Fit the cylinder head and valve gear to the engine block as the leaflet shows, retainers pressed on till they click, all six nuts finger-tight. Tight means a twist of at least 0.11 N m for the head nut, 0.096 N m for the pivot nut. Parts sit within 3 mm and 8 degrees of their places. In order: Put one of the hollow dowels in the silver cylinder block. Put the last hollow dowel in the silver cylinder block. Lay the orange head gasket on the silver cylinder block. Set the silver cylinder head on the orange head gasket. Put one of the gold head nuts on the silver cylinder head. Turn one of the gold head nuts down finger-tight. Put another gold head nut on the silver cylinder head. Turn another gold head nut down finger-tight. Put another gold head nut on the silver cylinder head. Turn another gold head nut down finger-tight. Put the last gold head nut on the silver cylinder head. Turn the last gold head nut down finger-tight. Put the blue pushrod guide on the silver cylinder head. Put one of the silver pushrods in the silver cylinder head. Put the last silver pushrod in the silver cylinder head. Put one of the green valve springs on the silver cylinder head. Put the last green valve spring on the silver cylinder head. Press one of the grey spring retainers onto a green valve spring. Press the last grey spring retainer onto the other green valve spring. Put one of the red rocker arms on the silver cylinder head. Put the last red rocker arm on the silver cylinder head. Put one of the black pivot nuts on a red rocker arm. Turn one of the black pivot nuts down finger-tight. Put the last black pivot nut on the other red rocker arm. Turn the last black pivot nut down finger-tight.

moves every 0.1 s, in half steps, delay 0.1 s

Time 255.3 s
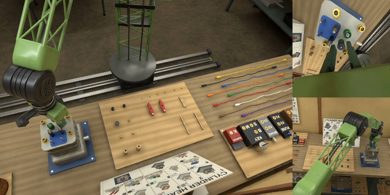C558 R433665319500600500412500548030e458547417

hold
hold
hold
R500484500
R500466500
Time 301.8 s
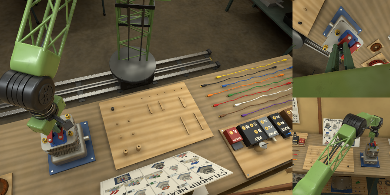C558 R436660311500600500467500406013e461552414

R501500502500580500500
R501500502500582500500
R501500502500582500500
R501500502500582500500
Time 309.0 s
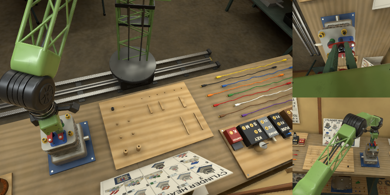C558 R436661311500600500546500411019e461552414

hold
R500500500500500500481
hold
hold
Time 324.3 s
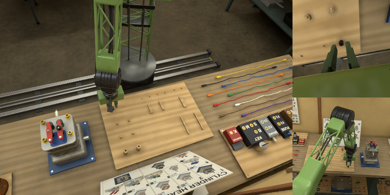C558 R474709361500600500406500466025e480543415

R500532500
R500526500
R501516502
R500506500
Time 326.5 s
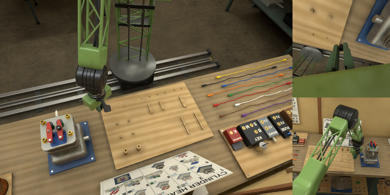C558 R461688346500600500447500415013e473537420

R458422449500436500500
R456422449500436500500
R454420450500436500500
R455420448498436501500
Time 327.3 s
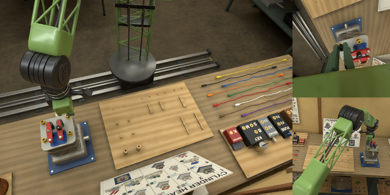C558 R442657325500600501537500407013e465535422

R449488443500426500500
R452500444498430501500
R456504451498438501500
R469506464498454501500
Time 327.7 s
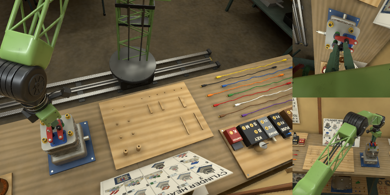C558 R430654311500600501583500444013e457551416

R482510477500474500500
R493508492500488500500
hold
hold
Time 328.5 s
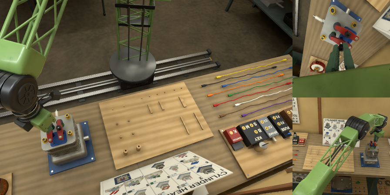C558 R428657309500600500589500455013e456555414

R500516500
R500514500
R500514500
hold
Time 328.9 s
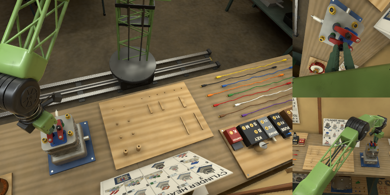C558 R428660308500600500589500455013e456557413

hold
R500504500500534500500
R500504500500570500500
R500504500500582500500
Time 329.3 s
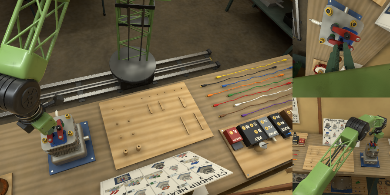C558 R428660308500600500580500440013e456557413

R500504500500582500500
R500502500500582500500
R500502500500582500500
R500502500500584500500
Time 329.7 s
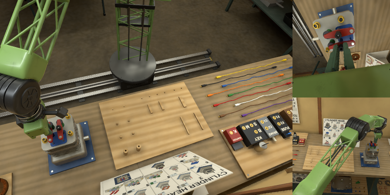C558 R428660308500600500530500405013e456557413

R501502502500584500500
R501502502500582500500
R501502502500582500500
R501502502500582500500
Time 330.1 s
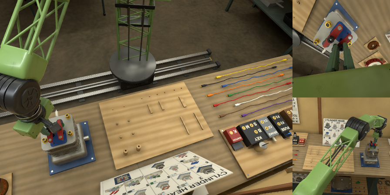C558 R428660308500600500469500405013e456557413

R501502502500582500500
R501502502500582500500
R501502502500584500500
R501502502500584500500
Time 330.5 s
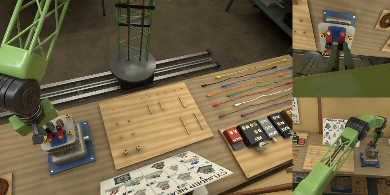C558 R428660308500600500415500448013e456557413

R501502502500582500500
R501502502500582500500
R501502502500582500500
R501502502500582500500
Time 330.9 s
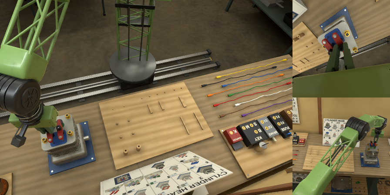C558 R428660308500600500400500499013e456557413

R501502502500582500500
R501502502500582500500
R501502502500582500500
R503502501500584500500
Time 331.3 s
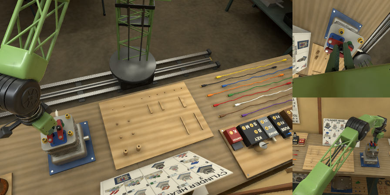C558 R428660308500600500418500557013e456557413

R503502501500584500500
R503502501500582500500
R501502502499582498500
R503502501499582498500
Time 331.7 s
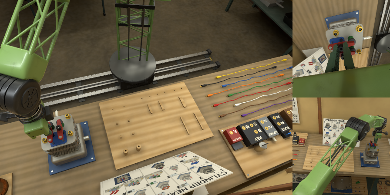C558 R428660308500600500475500597013e456557413

R503502501500582500500
R503502501500582500500
R503502501500582500500
R503502501500582500500
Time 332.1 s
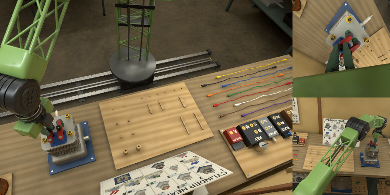C558 R428660308500600500528500596013e456557413

R503502501500582500500
R503502501500584500500
R503502501500584500500
R503500501500582500500
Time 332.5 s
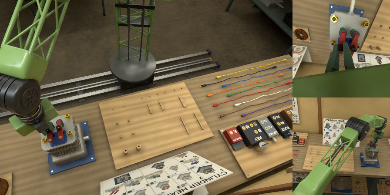C558 R428660308500600500584500555013e456557413

R503500501500582500500
R502500499500582500500
R502500499500572500500
R502500499500542500500
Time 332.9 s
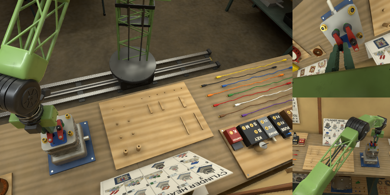C558 R428660308500600500600500499013e456557413

hold
hold
R502500499500500500514
R502500499500500500506
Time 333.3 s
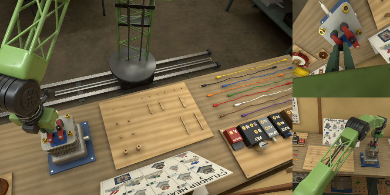C558 R428660308500600500600500493013e456557413

hold
hold
R498500501500498500500
R498500501500474500500
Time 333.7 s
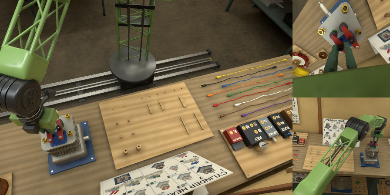C558 R428661308500600500600500493019e456557413

R500500500500442500500
R500500500500424500500
R500500500500418500500
R500500500500418500500
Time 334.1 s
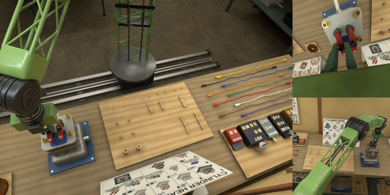C558 R428661308500600500590500544019e456557413

R500500500500418500500
R500500500500418500500
R500500500500418500500
R500500500500418500500
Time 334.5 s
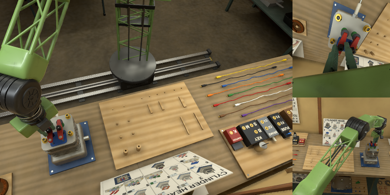C558 R428660308500600500554500584019e456557413

R500500500502418499500
R500500500502418499500
R500502500500418500500
R500500500499418498500
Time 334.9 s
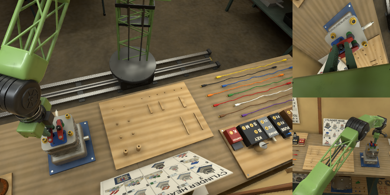C558 R428661308500600500495500600019e456557413

R500498500500418500500
R500500500500420500500
R503500501500420500500
R500500500500418500500
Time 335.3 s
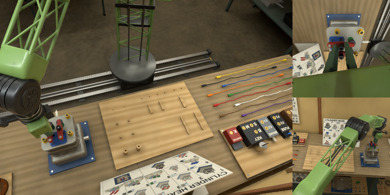C558 R428660308500600500438500578019e456557413

R500500500500418500500
R500500500500418500500
R500500500500418500500
R500502500500418500500
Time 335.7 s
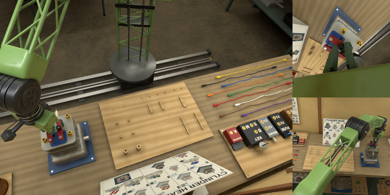C558 R428660308500600500402500519019e456557413

R500500500500418500500
R500500500500418500500
R500500500500418500500
R500500500500418500500
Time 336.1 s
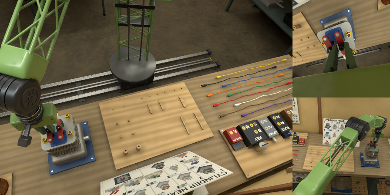C558 R428661309500600500406500466019e456557413

R500500500500418500500
R500500500500420500500
R500500500500420500500
R500500500500418500500
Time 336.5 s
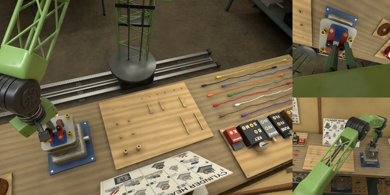C558 R428661308500600500443500418019e456557413

R500500500500418500500
R500500500500418500500
R500500500500418500500
R500500500500418500500
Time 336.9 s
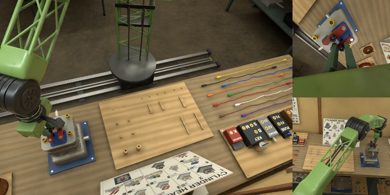C558 R428660309500600500503500400019e456557413

R500500500500426500500
R500500500500456500500
hold
hold
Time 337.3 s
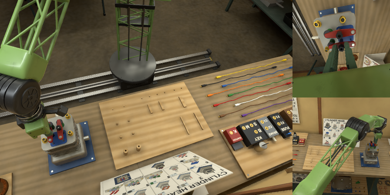C558 R428661309500600500544500410019e456557413

hold
R500498500500500500481
hold
R500500500
hold
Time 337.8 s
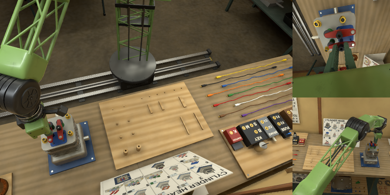C558 R428660308500600500544500410014e456557413

hold
hold
R500500500500508500500
R500500500500538500500
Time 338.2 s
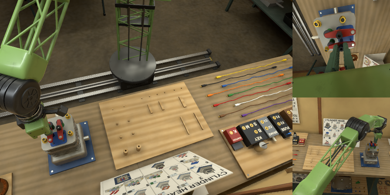C558 R428660308500600500543500410013e456557413

R500500500500568500500
R500500500500580500500
R500500500500582500500
R498500501500582500500
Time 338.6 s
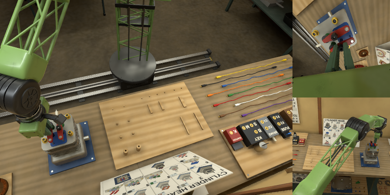C558 R428660308500600500503500400013e456557413

R499500503500582500500
R501500502500582500500
R501500502500582500500
R501500502500582500500
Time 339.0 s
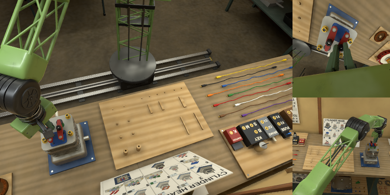C558 R428660308500600500444500417013e456557413

R499500503500582500500
R499500503500582500500
R501500504502582499500
R501500504502580499500
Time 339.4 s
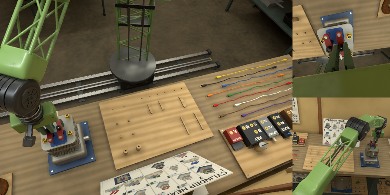C558 R428660308500600500406500466013e456557413

R501500504500580500500
R501500504500582500500
R501500504502582499500
R501500504502582499500
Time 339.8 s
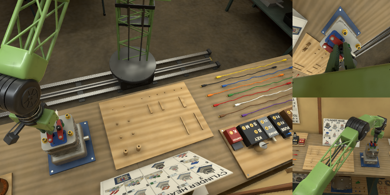C558 R428660308500600499406500534013e456557413

R501500504502582499500
R501502504500582500500
R503502503500582500500
R503502503500582500500
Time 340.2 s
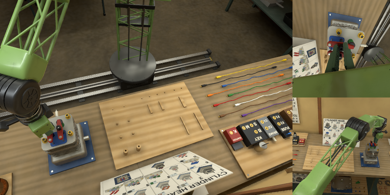C558 R427661308500600500444500583013e456557413

R503502503500582500500
R503502501499582498500
R503502501499582498500
R503502501500582500500
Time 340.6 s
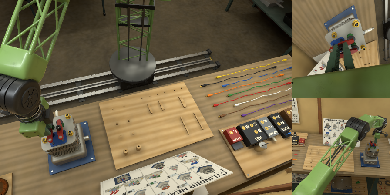C558 R427661308500600500503500600013e456557413

R503502501500582500500
R503502501500580500500
R503502501500580500500
R503502501500582500500
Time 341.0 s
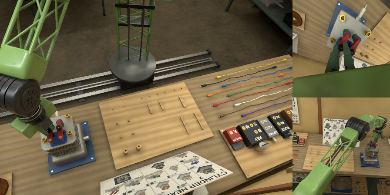C558 R427661308500600500554500584013e456557413

R502502499500582500500
R502502499500582500500
R502502499500582500500
R502502499500582500500
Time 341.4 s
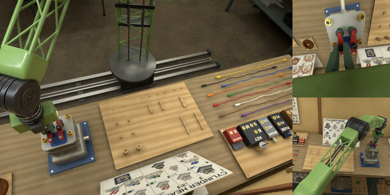C558 R428661309500600500593500537013e456557413

R502502499500564500500
R502502499500530500500
hold
hold
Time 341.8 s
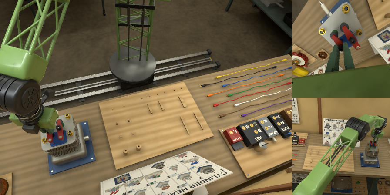C558 R428661309500600500600500493013e456557413

R502500499500500500514
R502500499500500500506
R500500500
hold
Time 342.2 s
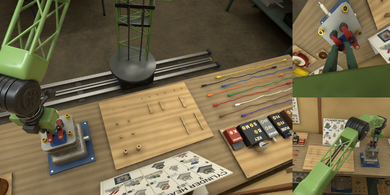C558 R428661308500600500600500493024e456557413

R498500501500494500500
R500500500500464500500
R500500500500434500500
R500500500500420500500
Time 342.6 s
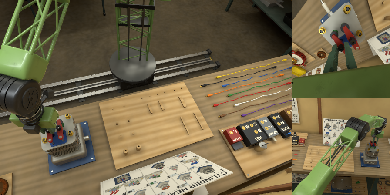C558 R428661309500600500600500504019e456557413

R500500500500418500500
R500500500500418500500
R500500500499418498500
R500500500499418498500
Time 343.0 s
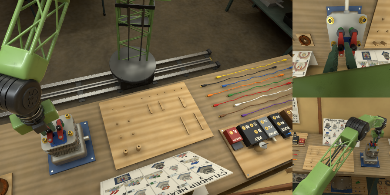C558 R428661309500600500579500561019e456557413

R500500500500418500500
R500500500500420500500
R500500500500420500500
R500500500500418500500
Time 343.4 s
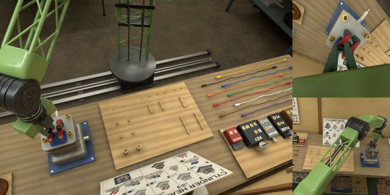C558 R428661309500600500529500596019e456557413

R500500500500418500500
R500502500500418500500
R500500500500418500500
R500500500500418500500
